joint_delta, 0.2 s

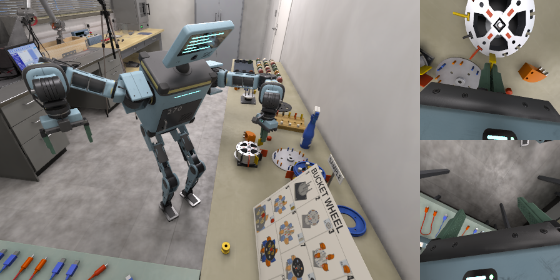R joints 75 125 -37 109 117 -93 -3, 274 -577 240, 0 0 -100, 0 100 0, 110. L joints 125 34 -87 90 93 -95 129, 564 179 113, 1 0 -100, -96 29 -1, 3. Torso joints 353. Base. Camera 1066 -606 708, -62 54 -57, 64 77 3

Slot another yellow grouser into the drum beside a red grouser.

L495501499501496504500497 B500500500
